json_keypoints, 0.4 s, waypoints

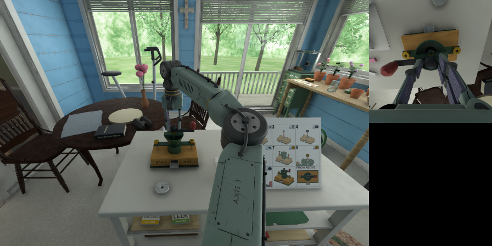R 818 128 206, 0 0 -100, -5 100 0, 37. Base. Camera 246 11 551, 86 10 -50, 12 -99 0
{"arm": {"points": [817.6, 128.3, 325.6, 819.1, 99.5, 205.6, 816.1, 156.7, 205.6]}, "base": [0.0, 0.0, 0.000]}

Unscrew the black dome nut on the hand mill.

{"arm": {"points": [816.9, 128.4, 326.1, 794.5, 110.2, 206.1, 839.1, 146.1, 206.0]}}
